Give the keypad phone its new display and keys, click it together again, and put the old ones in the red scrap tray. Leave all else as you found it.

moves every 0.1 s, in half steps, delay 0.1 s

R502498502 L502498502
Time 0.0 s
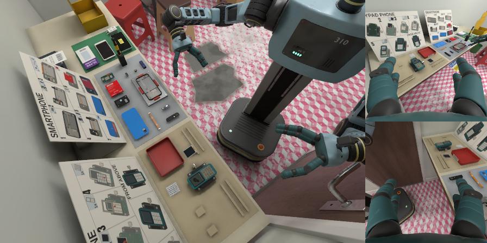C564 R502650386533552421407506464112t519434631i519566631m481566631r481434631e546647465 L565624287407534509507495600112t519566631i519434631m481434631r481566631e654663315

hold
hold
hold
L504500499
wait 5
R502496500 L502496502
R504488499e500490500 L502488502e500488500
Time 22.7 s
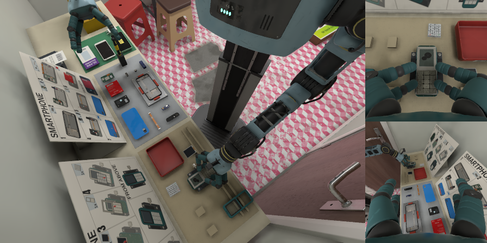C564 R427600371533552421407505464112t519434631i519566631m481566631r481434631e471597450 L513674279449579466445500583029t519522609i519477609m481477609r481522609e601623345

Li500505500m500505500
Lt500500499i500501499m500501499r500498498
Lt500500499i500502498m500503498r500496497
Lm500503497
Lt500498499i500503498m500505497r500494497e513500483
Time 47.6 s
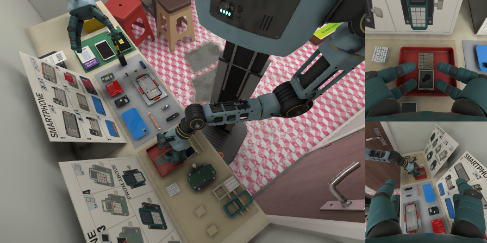C564 R427600371533552421407506464112t519434631i519566631m481566631r481434631e471597450 L477673299449578465444500583033t519524610i519475610m481475610r481525610e580623328

L590476504514502479500t500498499i500503498m500503498r500497498
L598506504516502477500t500499500i500500499m500500499r500500499
L586526504512500479500i500499500m500499500r500500501
L557536502507500484500i500499501m500499501r500501501
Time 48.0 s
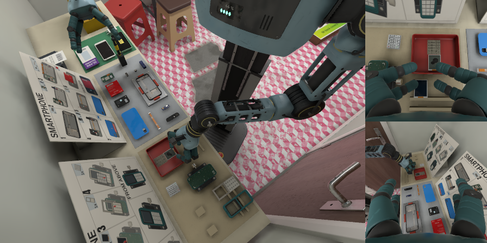C564 R427600371533552421407506464112t519434631i519566631m481566631r481434631e471597450 L490670299457585471444500583028t519522609i519478608m481478608r481522608e589624327

L531534500504500491500
L513524502
L504514501
hold
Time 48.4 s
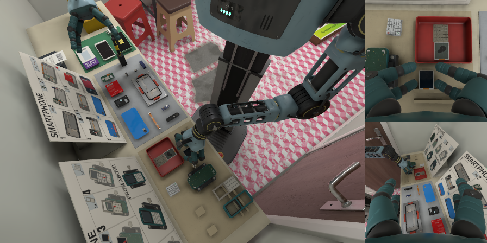C564 R427600371533552421407506464112t519434631i519566631m481566631r481434631e471597450 L495675300461588474445500583029t519522609i519477609m481477609r481523609e592624327

hold
hold
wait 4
L502508502
L504518501
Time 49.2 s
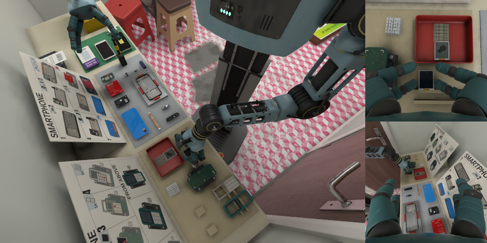C564 R427600371533552421407506464112t519434631i519566631m481566631r481434631e471597450 L495676300461588474444500583029t519522609i519477609m481477609r481523609e592624327

L505526503
L505530503
L505528503
L504522501
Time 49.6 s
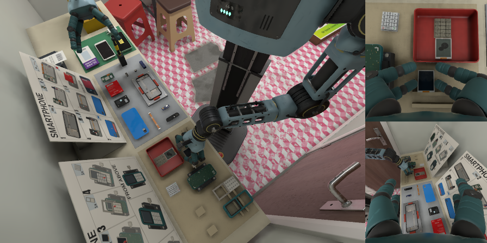C564 R427600371533552421407505464112t519434631i519566631m481566631r481434631e471597450 L496680300461588474444500583029t519522609i519477609m481477609r481523609e592624328

Le503500495
hold
hold
hold
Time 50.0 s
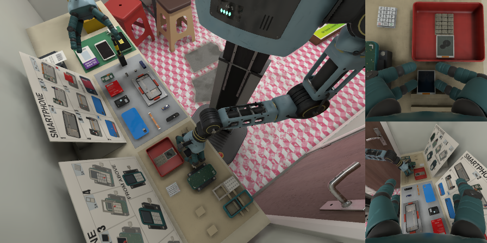C564 R427600371533552421407506464112t519434631i519566631m481566631r481434631e471597450 L496682300461588474444500583029t519522609i519477609m481477609r481523609e592624327

Lt500495500i500505500m500505500r500495500
hold
Li500505500m500505500r500495500
Li500502499m500503499r500498499
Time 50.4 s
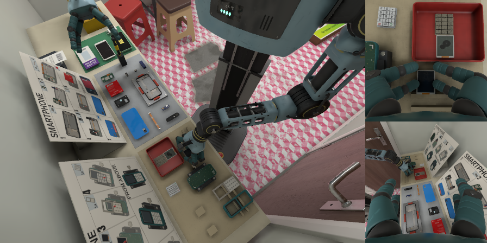C564 R427600371533552421407505464112t519434631i519566631m481566631r481434631e471597450 L496682300461588474444500583021t519518609i519481609m481480609r481520609e592624327

L502498500t500498499i500503498m500505497r500495497
L502488500i500503498
L502470500t500499499
L503444495
L507424482498500502500
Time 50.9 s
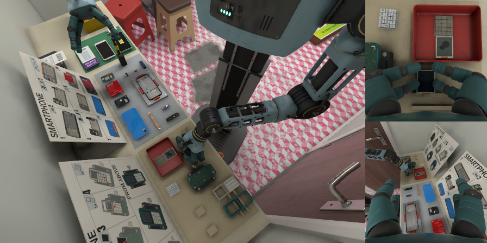C564 R427600371533552421407506464112t519434631i519566631m481566631r481434631e471597450 L496680300461588474444500583016t519516608i519484607m481480610r481520610e593624327

L515432446495500507500e521494472
L524456408492500514500e535490457
L529480383489500516500e541486448
L530492377489500516500
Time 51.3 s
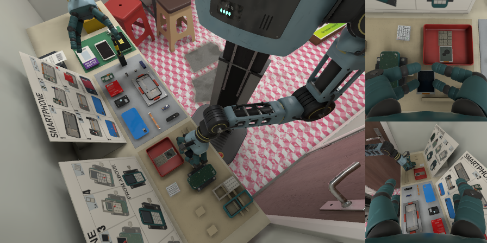C564 R427600371533552421407506464112t519434631i519566631m481566631r481434631e471597450 L498670293458586472445500583015t519516608i519485607m481480610r481520610e596623324

L526502396490500514500
L520510421492500512500
L514520453
L509524474
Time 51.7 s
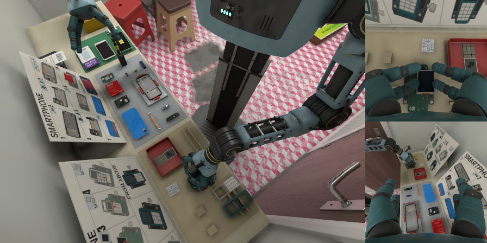C564 R427600371533552421407506464112t519434631i519566631m481566631r481434631e471597450 L502669275451581468445500583015t519516608i519485607m481480610r481520610e601621317

L506520491
L504512497
hold
hold
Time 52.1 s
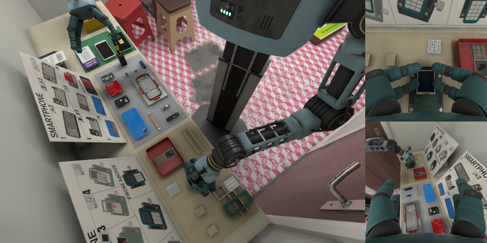C564 R427600371533552421407506464112t519434631i519566631m481566631r481434631e471597450 L503673272450580467445500583015t519516608i519485607m481480610r481520610e602620316

hold
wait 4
L502504500
L502510500
L502512500
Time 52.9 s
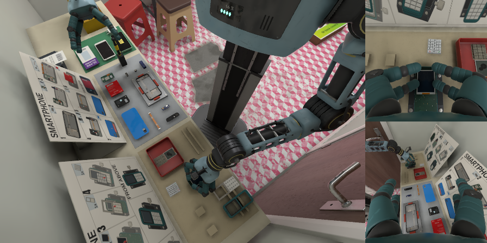C564 R427600371533552421407506464112t519434631i519566631m481566631r481434631e471597450 L502674272450580467445500583015t519516608i519485607m481480610r481520610e602621316

L502510500
L502508498
L502506498500498500500
L504504499500500500500
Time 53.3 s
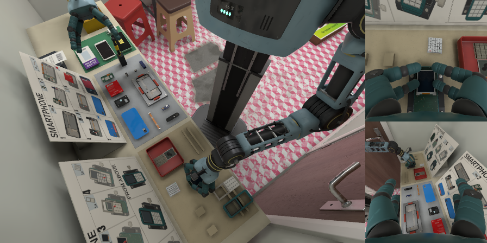C564 R427600371533552421407506464112t519434631i519566631m481566631r481434631e471597450 L502675272450580467445500583015t519516608i519485607m481480609r481520610e601621316

L507502503500502500500
L507502505
L503502506500498500500
L499502504500500502500
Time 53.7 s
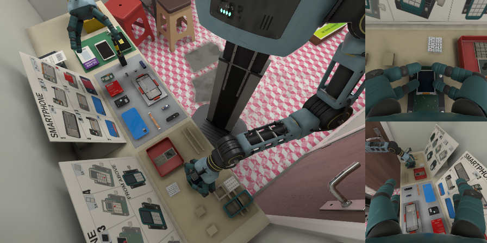C564 R427600371533552421407506464112t519434631i519566631m481566631r481434631e471597450 L503676272450580467445500584015t519516608i519485607m481480609r481520609e601621316

L496502501500502500500
L500502498500502500500
L503502495500498500500
L504502497
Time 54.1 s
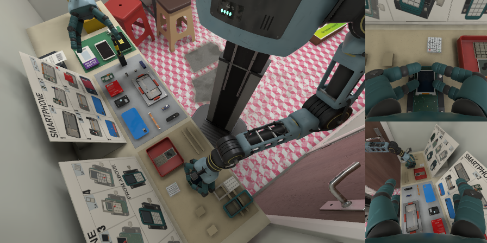C564 R427600371533552421407505464112t519434631i519566631m481566631r481434631e471597450 L502676272450580467445500584015t519516608i519485607m481480609r481520609e601621316

L504500499
hold
L502500502500502502500
hold
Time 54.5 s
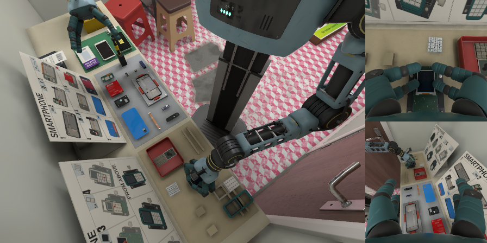C564 R427600371533552421407506464112t519434631i519566631m481566631r481434631e471597450 L502676272450580467444500583015t519516608i519485607m481480609r481520609e601621317

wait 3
Lt500501500i500499500m500504498r500496498
Lt500505502i500495502m500499500r500501500
Lt500509503i500490504m500495502r500506502
Lt500510504i500489505m500493503r500508503
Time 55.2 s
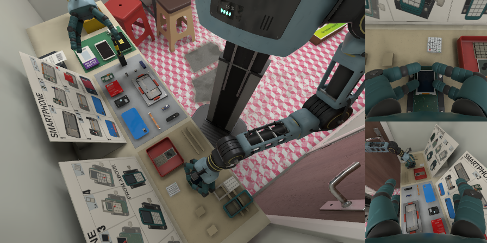C564 R427600371533552421407506464112t519434631i519566631m481566631r481434631e471597450 L502676272450580467445500584018t519518608i519484608m481480609r481520609e601621316

Li500492503m500492503r500509503
L504502499m500492503r500508503
Lt500501500r500504501
Lm500493503r500501500
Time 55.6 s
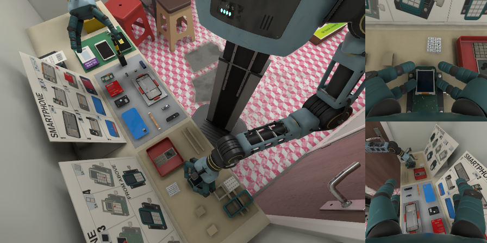C564 R427600371533552421407505464112t519434631i519566631m481566631r481434631e471597450 L502675272450580467445500584037t519527612i519474612m481475610r481528612e601621317

L504502497m500493503r500500499
L504498497
L504488497
L506468499m500499500
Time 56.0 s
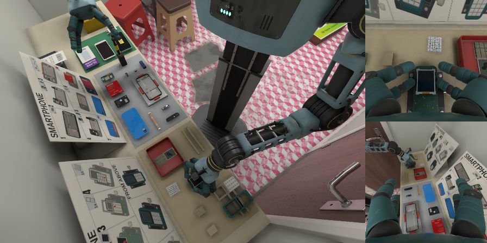C564 R427600371533552421407506464112t519434631i519566631m481566631r481434631e471597450 L503675272450580467445500584038t519527612i519473612m481471613r481527611e601621317

L526460495m500501499e528490489
L557462488e558482485
L592474479m500501499e585472486
L613486475e602462489
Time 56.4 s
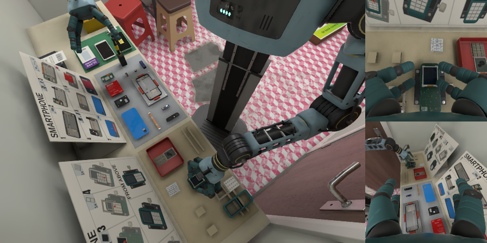C564 R426600371533552421407506464112t519434631i519566631m481566631r481434631e471597450 L508670271450580467445500583038t519527612i519473612m481472612r481527611e606619315

L619498474e602456491
L609512476e590454494
L586522482
L553528488
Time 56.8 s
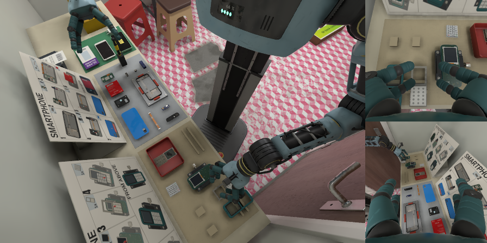C564 R427600371533552421407505464112t519434631i519566631m481566631r481434631e471597450 L526670267449580467445500584038t519527612i519473612m481472612r481527611e622613314

L526526495
L508518499
hold
L502504500
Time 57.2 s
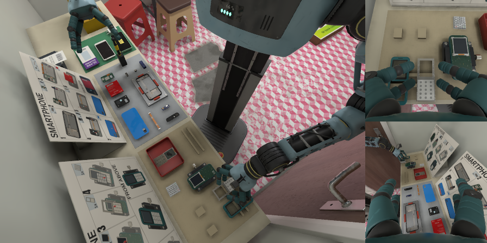C564 R427600371533552421407505464112t519434631i519566631m481566631r481434631e471597450 L531673266449580467445499584038t519527612i519473612m481472612r481527611e627610314

hold
hold
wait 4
L502506502t500499499i500502499m500502499r500498499
L502516502t500497499i500505498m500505498r500495498
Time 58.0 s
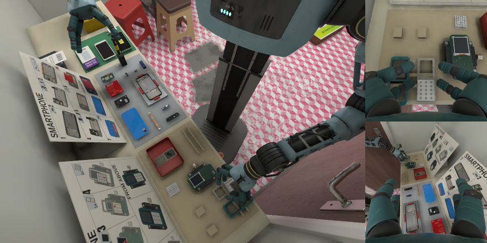C564 R427600371533552421407505464112t519434631i519566631m481566631r481434631e471597450 L531674266449580467445500584038t519527612i519473612m481472612r481527611e626610314

L500526502t500499499i500502499m500502499r500498499
L500530500t500497499i500504498m500504498r500496498
L500526500t500501500i500498500m500498500r500502501
L502520500t500501500m500498500r500502501
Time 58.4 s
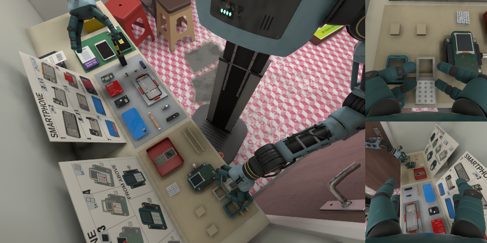C564 R427600371533552421407505464112t519434631i519566631m481566631r481434631e471597450 L531678266449580467445500584032t519525610i519477610m481476610r481524610e625611315

hold
L502506502
Lr500501500
hold
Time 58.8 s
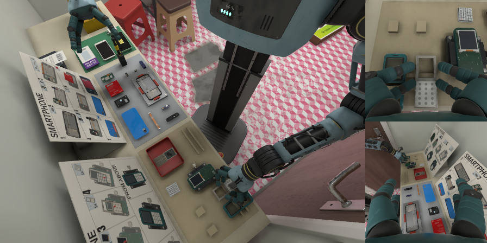C564 R427600371533552421407505464112t519434631i519566631m481566631r481434631e471597450 L531680266449580467445500584036t519526611i519474610m481474610r481526611e624612315

hold
Lt500497499i500503499m500504499r500496499
Lr500492499
Lt500497499i500503499
Lt500496499i500504499m500506499r500496499
Lt500498498i500503498m500503498r500496497
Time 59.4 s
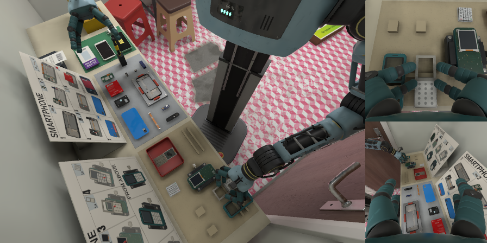C564 R427600371533552421407505464112t519434631i519566631m481566631r481434631e471597450 L531680266449580467445500584031t519523610i519477610m481476610r481522611e624612316

Lt500493496i500510494m500512493r500488492
Lt500489492i500516488m500519486r500481485
Lt500488491i500518486m500523482r500477481
Lt500492494i500511493m500522484r500478483
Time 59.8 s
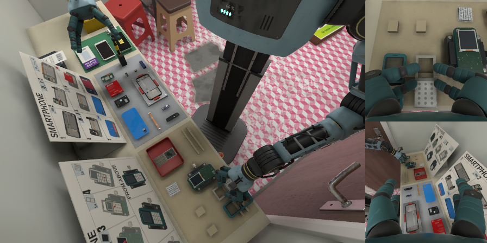C564 R427600371533552421407505464112t519434631i519566631m481566631r481434631e471597450 L531680266450580467445500584015t519517607i519486604m481476610r481522610e624612316

Lt500504503i500491508m500506499r500495499
L502498500m500507499
L502490500m500508498r500494498
L500476500m500509497r500493497
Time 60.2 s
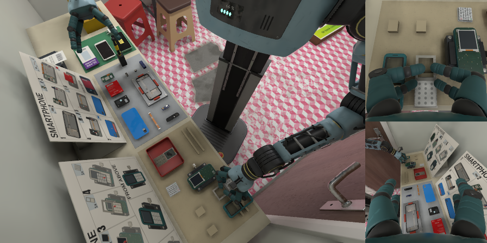C564 R427600371533552421407505464112t519434631i519566631m481566631r481434631e471597450 L531680266450580467445500584011t519516608i519488606m481477611r481522611e624612316

L498452500m500510497r500491496
L489434506498500500500i500499500m500511496
L461440519m500511495r500490495e485508497
L429458533m500512494r500489494e452528503
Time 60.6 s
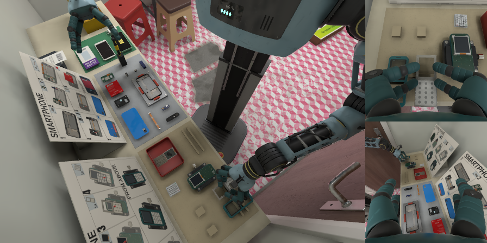C564 R427600371533552421407505464112t519434631i519566631m481566631r481434631e471597450 L530674266450580467445500583019t519518609i519482609m481477612r481523612e626611315

L406478542m500512493r500488493e426540509
L402492544m500513492r500487492e417542515
L417504538m500514492r500486492
L438512530500500500500m500515491r500485491
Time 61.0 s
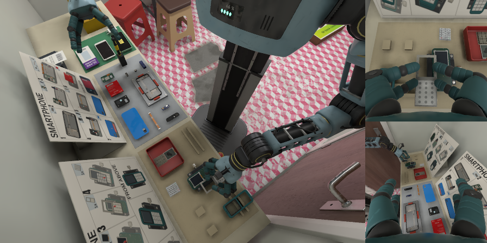C564 R427600371533552421407505464112t519434631i519566631m481566631r481434631e471597450 L517668272450580466445500583019t519518609i519482609m481478612r481523612e616616316

L465518519m500515490r500484490
L484522511m500516489
L495518505m500517488r500483489
Lr500482488
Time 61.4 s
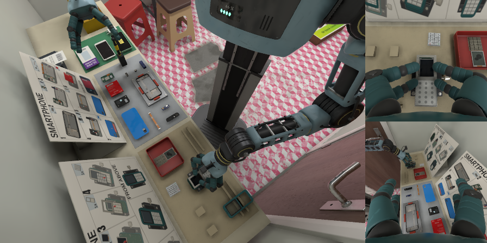C564 R427600371533552421407506464112t519434631i519566631m481566631r481434631e471597450 L508671276450580466445501583019t519518609i519482609m481478612r481523612e608620318

L502504500m500518487r500481487
Lm500518486
Lm500519485r500480486
Lm500519484r500479485
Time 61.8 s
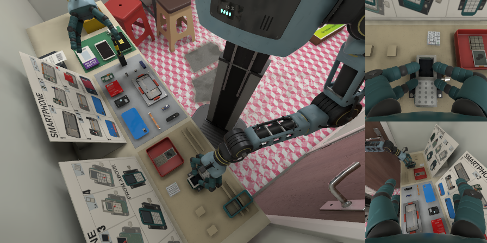C564 R427600371533552421407506464112t519434631i519566631m481566631r481434631e471597450 L508673276450580466445500584019t519518609i519482609m481478612r481523612e608620319

Lm500520484r500479484
Lm500520483r500478483
Lm500521483
Lm500521482r500477482
Lm500522482r500476481
Lm500523481r500476480
Lr500475479
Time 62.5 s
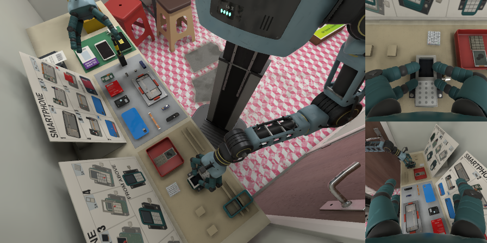C564 R427600371533552421407506464112t519434631i519566631m481566631r481434631e471597450 L508673276450580466445500583019t519518609i519482609m481478611r481523612e608620319

Lm500524480r500475478
L502502502m500524479
L504504501r500474478
L504506501m500525478r500474477
L504508499r500473477
L504508497m500526478
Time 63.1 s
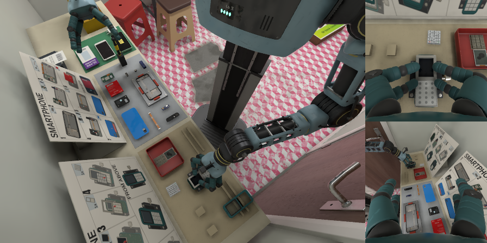C564 R427600371533552421407506464112t519434631i519566631m481566631r481434631e471597450 L509673276450580466445500583019t519518609i519482609m481478611r481523612e608620319

L501506496500498500500r500472476
L502502498m500527477
L506502499500502500500
L507500503
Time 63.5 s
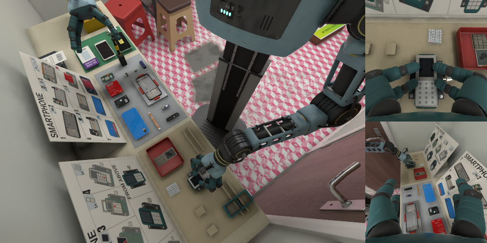C564 R427600371533552421407505464112t519434631i519566631m481566631r481434631e471597450 L509674276450580466444500583019t519518609i519482609m481478611r481523612e608620319

L503500506500500500500
L501502504
L498500502500502500500
L498500500
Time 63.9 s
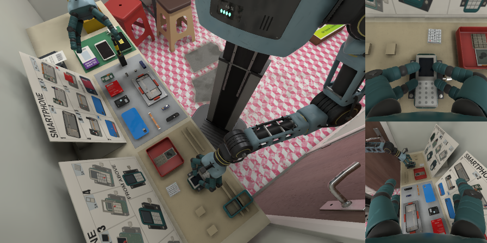C564 R427600371533552421407506464112t519434631i519566631m481566631r481434631e471597450 L509675276450580466445500583019t519518609i519482609m481478611r481523612e608620319

L502502498500500500500
hold
L504506499
L502510502
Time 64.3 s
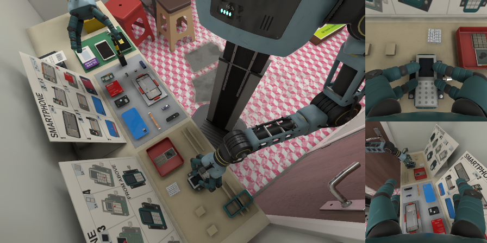C564 R427600371533552421407505464112t519434631i519566631m481566631r481434631e471597450 L508675276450580467445500584019t519518609i519482609m481478611r481523612e608620319

L502514502
L502518502
L504522501
L502522500
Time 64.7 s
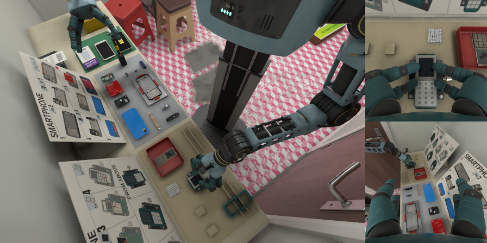C564 R427600371533552421407505464112t519434631i519566631m481566631r481434631e471597450 L508675276450580467445500583019t519518609i519482609m481477611r481523611e607620319

Lm500528477
L504518499
L504510499
L504502499
